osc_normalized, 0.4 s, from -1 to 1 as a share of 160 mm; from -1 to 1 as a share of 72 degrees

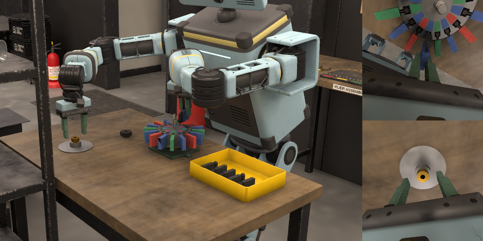R 552 -264 54, 0 -1 -100, 100 1 0, 60. L 211 -67 114, -19 -9 -98, 40 -92 1, 11. Base. Camera 1363 1268 682, -61 -72 -32, -77 64 2

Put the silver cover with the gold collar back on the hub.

[0.004, -0.001, -0.196, 0.005, -0.001, 0.000, 0.64, -0.002, -0.002, -0.223, 0.000, 0.000, 0.004, 1.00, 0.000, 0.000, 0.000]
